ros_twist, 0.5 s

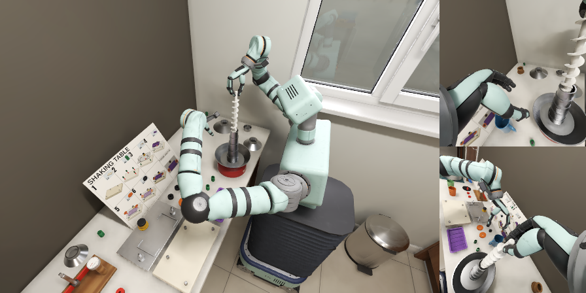R 387 -68 464, -13 22 -97, 85 53 1, 6, tips 12 29 105, 18 47 105, 3 47 105. L 468 52 331, -31 -41 -86, -80 60 0, 53, tips 13 -6 105, 18 -72 106, 3 -72 106. Base. Camera 144 685 898, 28 -67 -69, -92 -39 0

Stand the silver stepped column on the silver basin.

right_twist: {linear: {x: -0.008, y: 0.011, z: -0.087}, angular: {x: -0.06, y: -0.03, z: 0.01}}
right_gripper: {position: 0.000}
right_thumb: {thumb_x: 0.003, thumb_y: -0.001, thumb_z: -0.001}
right_index: {index_x: 0.000, index_y: 0.000, index_z: 0.000}
right_middle: {middle_x: 0.000, middle_y: 0.000, middle_z: 0.000}
left_twist: {linear: {x: 0.000, y: 0.000, z: 0.000}, angular: {x: 0.00, y: 0.00, z: 0.00}}
left_gripper: {position: 0.053}
left_thumb: {thumb_x: 0.000, thumb_y: 0.000, thumb_z: 0.000}
left_index: {index_x: 0.000, index_y: 0.000, index_z: 0.000}
left_middle: {middle_x: 0.000, middle_y: 0.000, middle_z: 0.000}
cmd_vel: {linear: {x: 0.000, y: 0.000}, angular: {z: 0.000}}
